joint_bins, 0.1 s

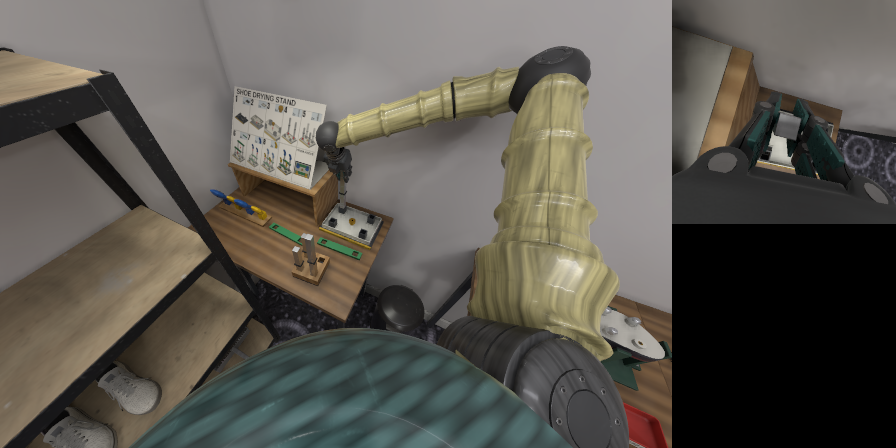R joints 120 49 47 109 74 75 111, 779 -368 226, 29 -37 -88, -79 -62 0, 19. Torso joints 707. Base. Head -25 48. Camera 122 -34 754, 61 -28 -74, -41 -91 0

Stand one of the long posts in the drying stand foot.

127 128 128 127 128 127 128 21 128 128 128 128 128 128
